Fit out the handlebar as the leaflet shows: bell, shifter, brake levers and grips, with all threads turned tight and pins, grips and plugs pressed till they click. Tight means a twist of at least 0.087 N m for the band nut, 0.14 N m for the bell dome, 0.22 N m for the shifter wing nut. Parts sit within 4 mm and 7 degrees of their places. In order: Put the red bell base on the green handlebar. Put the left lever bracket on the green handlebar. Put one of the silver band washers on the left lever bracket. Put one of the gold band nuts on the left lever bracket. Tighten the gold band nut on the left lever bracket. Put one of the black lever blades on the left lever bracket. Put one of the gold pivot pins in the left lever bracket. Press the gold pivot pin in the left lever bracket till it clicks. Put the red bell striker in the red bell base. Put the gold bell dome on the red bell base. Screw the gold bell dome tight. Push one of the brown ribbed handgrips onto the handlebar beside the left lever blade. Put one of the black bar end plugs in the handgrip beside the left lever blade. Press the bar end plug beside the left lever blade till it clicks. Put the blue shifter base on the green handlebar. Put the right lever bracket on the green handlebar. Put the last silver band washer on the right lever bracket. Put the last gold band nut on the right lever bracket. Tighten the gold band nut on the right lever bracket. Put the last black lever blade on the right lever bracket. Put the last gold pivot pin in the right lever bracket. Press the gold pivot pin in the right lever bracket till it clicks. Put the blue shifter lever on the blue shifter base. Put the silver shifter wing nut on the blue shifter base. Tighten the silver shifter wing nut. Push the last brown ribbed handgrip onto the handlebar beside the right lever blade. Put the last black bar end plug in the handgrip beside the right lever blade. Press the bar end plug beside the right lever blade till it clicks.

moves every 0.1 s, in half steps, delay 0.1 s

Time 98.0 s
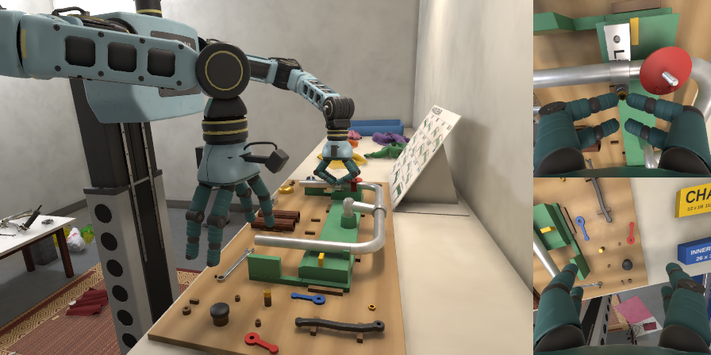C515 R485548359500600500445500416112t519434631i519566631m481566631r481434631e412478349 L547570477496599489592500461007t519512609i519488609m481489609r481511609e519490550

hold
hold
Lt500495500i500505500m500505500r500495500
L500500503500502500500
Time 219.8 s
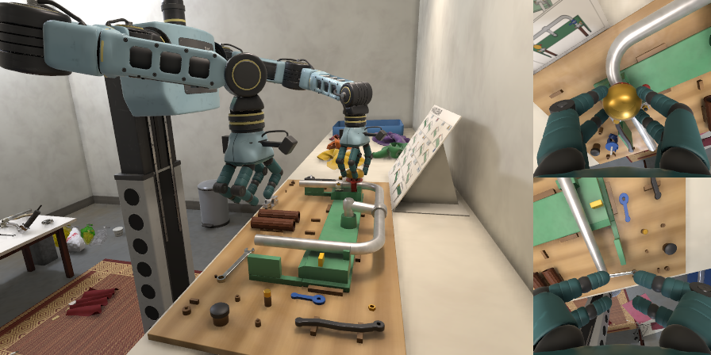C515 R491548389500600500444500417025t519479609i519520609m481520609r481479609e417477380 L562562484500600500422500438035t518526630i519474630m481474631r481526631e527491551

L499504501500646500500i502515496m502515496r502486496
L499504501499646501500i502515496m502515496r502486496
L499504501499642501500i502515496m502515496r502486496
L499504501500624500500i501515496m502515496r502486496
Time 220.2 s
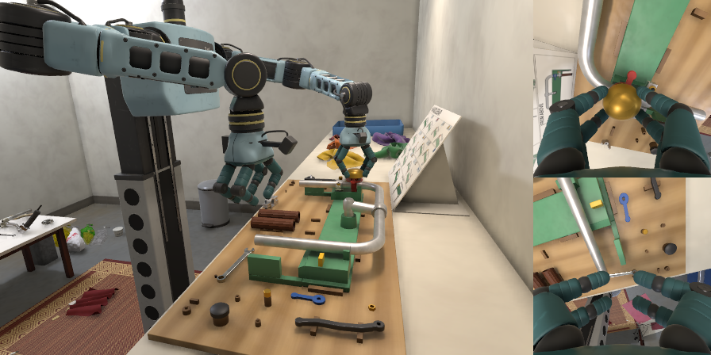C515 R491548389500600500444500417025t519479609i519520609m481520609r481479609e417477380 L562562484500600501401500512035t518526630i519474630m481474631r481526631e528490550

L497504503500600500500i501515496m501514496r501486496
L497504503500566500500i501515496m501514496r501486496
Li501515496m501515496r501486496
Li501515496m501515496r501486496
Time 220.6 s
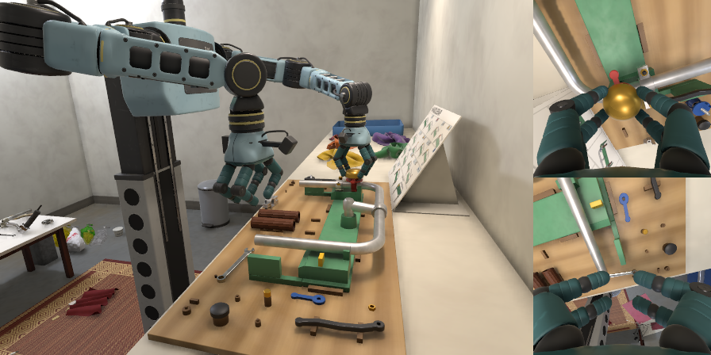C515 R491548389500600500444500417025t519479609i519520609m481520609r481479609e417477380 L562562484500600500424500565035t518526630i519474630m481474631r481526631e528489551

Li501515496m501515496r501486496
Li501515496m501515496r501486496
Li501515496m501515496r501486496
Lt500493498i501511497m501511497r501489497
Lt500498499i500504499m500504499r500496499
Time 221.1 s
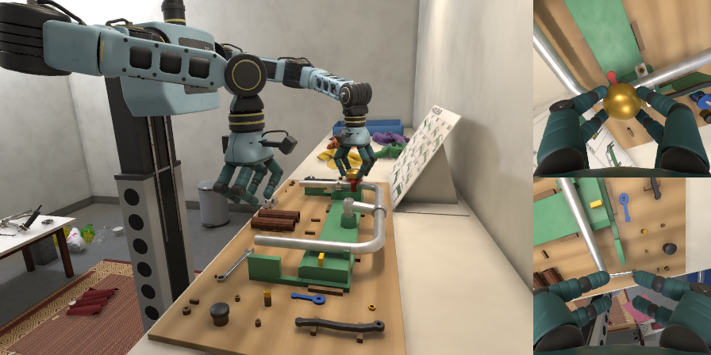C515 R491548389500600500444500417025t519479609i519520609m481520609r481479609e417477380 L561562484500600500429500570037t519526630i519473630m481474631r481526631e528489551

Lt500501500i500499500m500499500r500501500
Lt500503500i500497500m500497500r500503500
Lt500504500i500496500m500496500r500504500
hold
L500502503
Lm500498500r500502500
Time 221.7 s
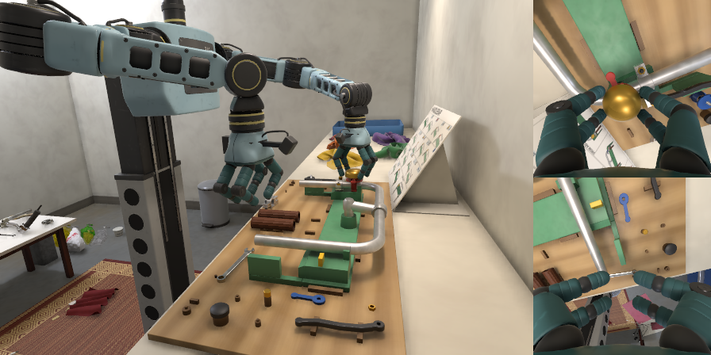C515 R491548389500600500444500417025t519479609i519520609m481520609r481479609e416477380 L561562484500600500429500570045t519530630i519470630m481470631r481530631e528489551

L500500503500496500500t500501500i500499500
L499500501500476500500t500501501i500499501
L499502501500450500500t500501501
L499502501500414500500
L499502501500382500500i500499500
